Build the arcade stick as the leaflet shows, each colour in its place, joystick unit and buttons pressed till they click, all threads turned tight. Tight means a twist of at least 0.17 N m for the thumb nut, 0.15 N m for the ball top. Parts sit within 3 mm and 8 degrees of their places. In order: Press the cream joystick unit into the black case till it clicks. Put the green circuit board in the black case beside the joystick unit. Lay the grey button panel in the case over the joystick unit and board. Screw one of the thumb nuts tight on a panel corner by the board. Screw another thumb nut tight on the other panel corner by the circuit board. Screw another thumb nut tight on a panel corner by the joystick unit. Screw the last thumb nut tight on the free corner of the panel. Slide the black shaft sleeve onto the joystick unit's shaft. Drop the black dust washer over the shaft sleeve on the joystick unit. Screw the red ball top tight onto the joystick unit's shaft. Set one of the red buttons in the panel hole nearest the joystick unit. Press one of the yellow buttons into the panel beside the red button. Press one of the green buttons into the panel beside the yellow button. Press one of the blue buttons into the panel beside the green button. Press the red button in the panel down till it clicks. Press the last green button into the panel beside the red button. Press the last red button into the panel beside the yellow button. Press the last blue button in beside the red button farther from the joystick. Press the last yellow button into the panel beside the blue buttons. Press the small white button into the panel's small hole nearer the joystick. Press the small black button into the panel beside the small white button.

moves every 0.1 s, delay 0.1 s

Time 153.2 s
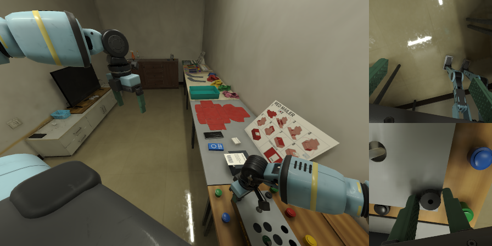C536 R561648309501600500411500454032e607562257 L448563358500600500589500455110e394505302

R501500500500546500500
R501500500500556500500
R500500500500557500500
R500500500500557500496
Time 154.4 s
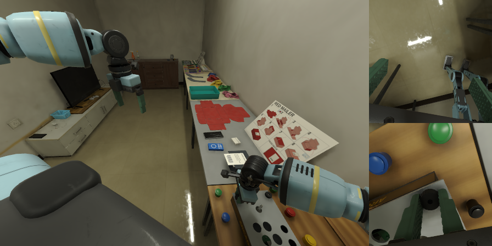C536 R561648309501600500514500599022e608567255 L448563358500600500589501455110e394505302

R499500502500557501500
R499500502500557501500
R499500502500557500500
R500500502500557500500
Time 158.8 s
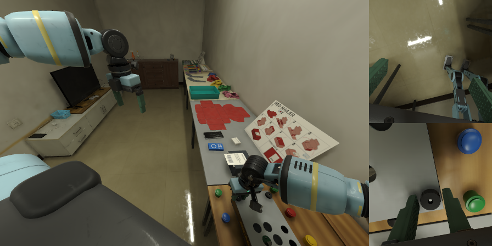C536 R561648309500600500400500491032e607561257 L448563358500600500589500455110e394505302

R500500500500493500486
R500500501500523500500
R499500501499546500500
R500500501500556500500e499501501
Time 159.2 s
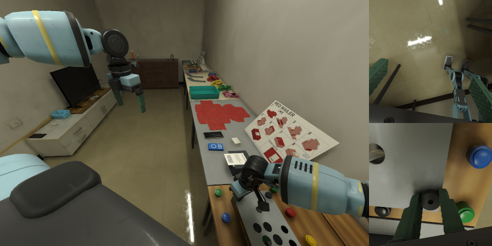C536 R561648309500600500408500460023e607562257 L448563358500600500589500455110e394505302

R500500501500558500500
R500500501500558500495
R499500501500559500500
R499500501500558500500
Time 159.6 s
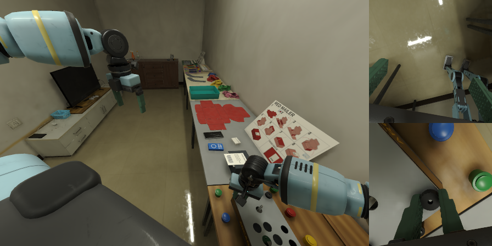C536 R561648309500600500413500550022e608563257 L448563358500600500589500455110e394505302

R499500501500558500500
R499500501500558500500
R499500501499558500500e499503500
R499500502499558500500
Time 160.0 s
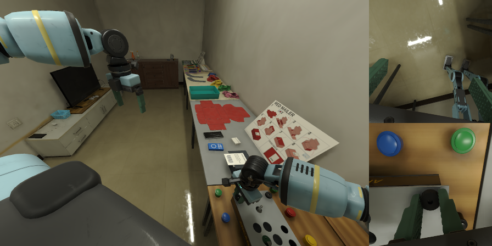C536 R561648309501600500484500599022e608565256 L448563358500600500589501455110e394505302

R499500502500558500500
R499500502500558500500
R499500502500558500500
R499500502500558500500
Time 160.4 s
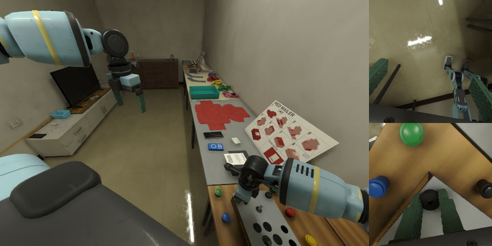C536 R561648309501600500566500575022e608567255 L448563358500600500589501455110e394505302

R499500502500558500500e499504499
R499500502500558500500
R499500502500558500500
R500500503500558500500
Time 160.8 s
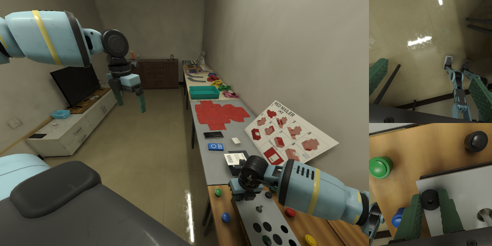C536 R561649309501600499600499497022e608570254 L448563358500600501589500455110e394505302

R500500503500558500500
R500500502500558500500
R500500502500554500500e500505498
R500500502500534500500
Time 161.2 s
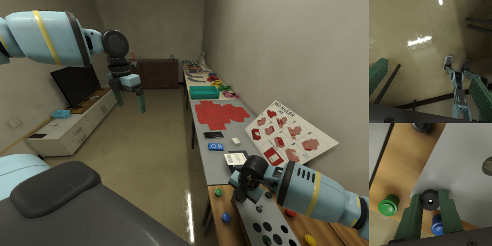C536 R561649309501600499570499429022e608574253 L448563358500600500589500455110e394505302

R500500502500514500500
hold
hold
R498500501501501500510
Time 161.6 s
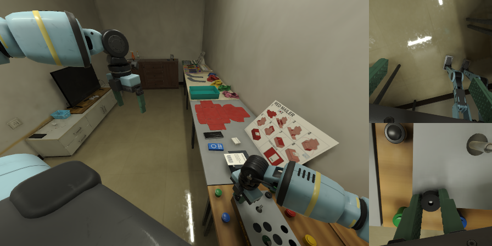C536 R561649309501600499537499407023e608574253 L448563358500600500589501455110e394505302

hold
R499500501
hold
R500498500
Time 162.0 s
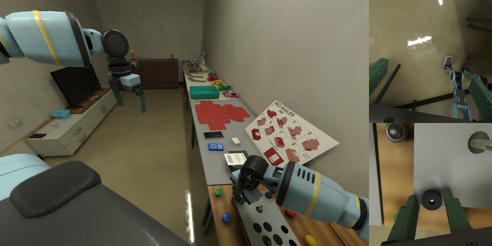C536 R561649309501600500536500407033e608574253 L448563358500600500589500455110e394505302

R500490500
R502481499500497500500
R508476494500489500503
R517476486500481500504
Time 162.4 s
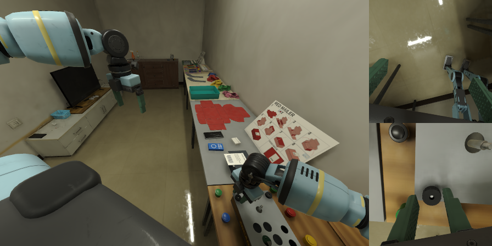C536 R561644309501600500537500407033e609572252 L448563358500600500589500455110e394505302

R531481474500479500500
R543488464500481500500
R548493459500484501500
R549495459500487500500e532487449
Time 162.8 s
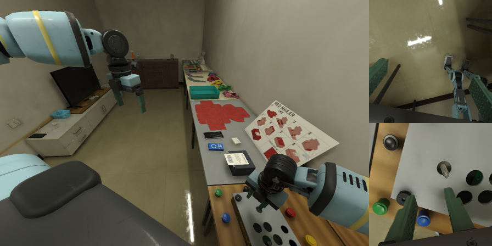C536 R574636298501600500562500422037e622566240 L448563358500600500589500455110e394505302

R549496460499489500500e527487448
R548497460499490500503e522489445
R549497459500491500500e517490443
R549497459500491500500
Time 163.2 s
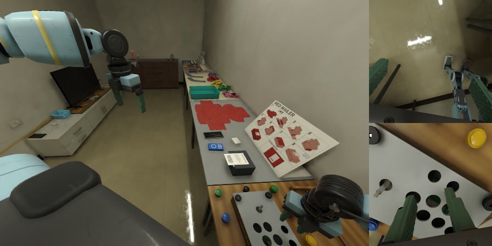C536 R595634280500600500576500434040e634561216 L448563358500600500589500455110e394505302

R549500458499490500500
R549500459500488499500
R549501460500487499500
R548503461500486500504
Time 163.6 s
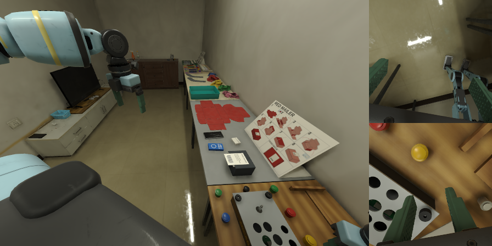C536 R617633261500600500585500447040e637557191 L448563358500600500589500455110e394505302

R544508463500483500500
R538511467500481500500
R527513478500482499500
R515514489500485499500
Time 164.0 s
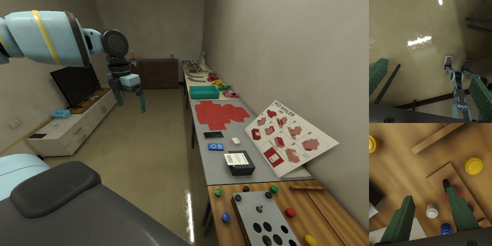C536 R636636245499600500595501470044e635555173 L448563358500600500589500455110e394505302

R505510496499491500500
hold
R500500500500499500500
hold
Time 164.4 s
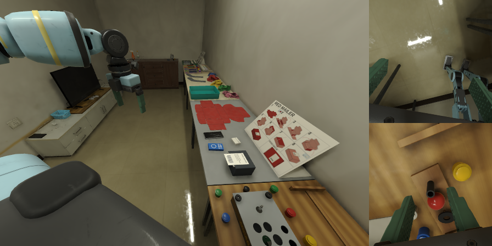C536 R640640242500600500599500484044e635556172 L448563358500600500589500455110e394505302

hold
R498507496500493499492
R497516493500485499484
R497522493500483500500
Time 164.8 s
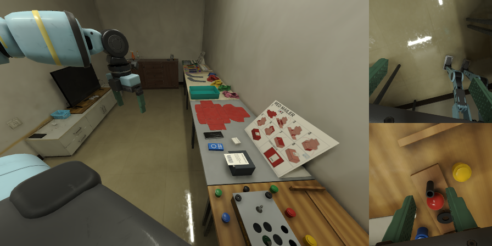C536 R640640242500600500599500486041e635556171 L448563358500600500589500455110e394505302

R498524496500485500500
R499522498500491500500
R500517499e502501509
R500508500e501500505
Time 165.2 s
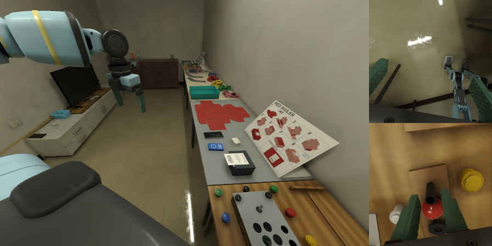C536 R639650239500600500600500509028e635558173 L448563358500600500589500455110e394505302

R500501501e500501501
Re500500501
R500500500500500500481
hold
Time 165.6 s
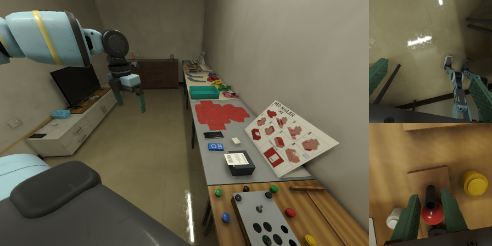C536 R639653239500600500600500510028e635558174 L448563358500600500589500455110e394505302

hold
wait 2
R500500500500500500496
hold
hold
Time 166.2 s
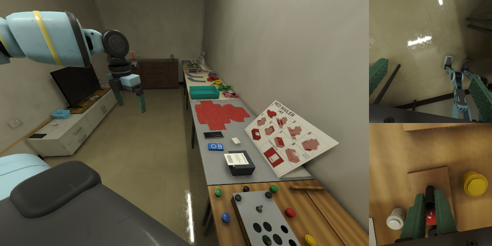C536 R639653239500600500600500510013e635558175 L448563358500600500589500455110e394505302

R500491500
R499481501
R493478508
R483480517500501500500
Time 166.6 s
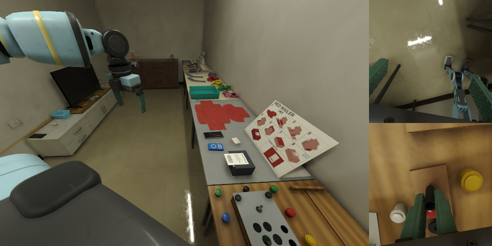C536 R638648240500600500600500510013e635557173 L448563358500600500589500455110e394505302

R472481528
R462482537
R458483542
R457484543e504502547
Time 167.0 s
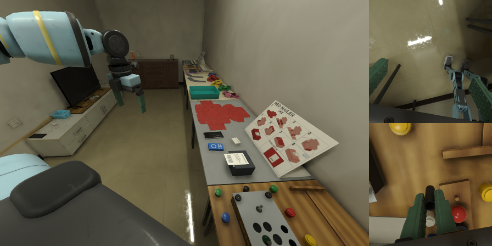C536 R627641251500600500600500509013e637557181 L448563358500600500589501455110e394505302

R456484542e501500551
R456484542500501500500
R457484542
R457485542
